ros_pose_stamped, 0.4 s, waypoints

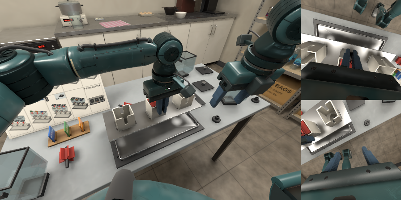R 334 -276 241, 18 0 -98, 1 -100 0, 68. L 404 -109 165, 0 -1 -100, -25 97 -1, 8. Base. Camera 112 -15 484, 73 -13 -67, -18 -98 0
right_pose: {position: {x: 0.3342, y: -0.2761, z: 0.2412}, orientation: {x: -0.996, y: -0.004, z: -0.093, w: 0.001}}
right_gripper: {position: 0.0676}
left_pose: {position: {x: 0.4042, y: -0.1085, z: 0.1645}, orientation: {x: -0.128, y: 0.992, z: -0.004, w: 0.001}}
left_gripper: {position: 0.0083}
base: {forward: 0.0000, left: 0.0000, turn_left: 0.000}

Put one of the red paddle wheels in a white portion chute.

right_pose: {position: {x: 0.3342, y: -0.2761, z: 0.2414}, orientation: {x: -0.996, y: -0.004, z: -0.093, w: 0.001}}
left_pose: {position: {x: 0.4044, y: -0.1085, z: 0.1359}, orientation: {x: -0.128, y: 0.992, z: -0.004, w: 0.002}}
left_gripper: {position: 0.0000}
